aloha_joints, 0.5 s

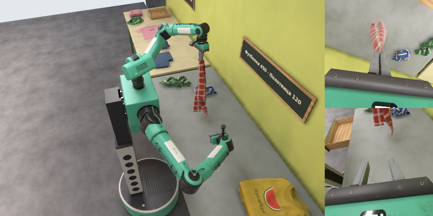R joints 63 74 -79 112 138 -51 -80, 487 -241 1082, 1 87 -50, 100 -1 -1, 45. L joints 129 33 -93 92 124 -106 -103, 520 141 1443, 1 0 -100, -24 97 -1, 2. Torso joints 759. Base. Camera -23 -1190 2297, 13 73 -68, 97 -23 -6
[2.252, 0.572, -1.620, 1.603, 2.158, -1.849, -1.800, 0.02, 1.091, 1.296, -1.372, 1.955, 2.408, -0.887, -1.389, 0.41, 0.759, 0.000, 0.000, 0.000]

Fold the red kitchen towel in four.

[2.241, 0.572, -1.602, 1.603, 2.152, -1.859, -1.861, 0.01, 1.091, 1.296, -1.372, 1.956, 2.408, -0.887, -1.389, 0.41, 0.759, 0.000, 0.000, 0.000]
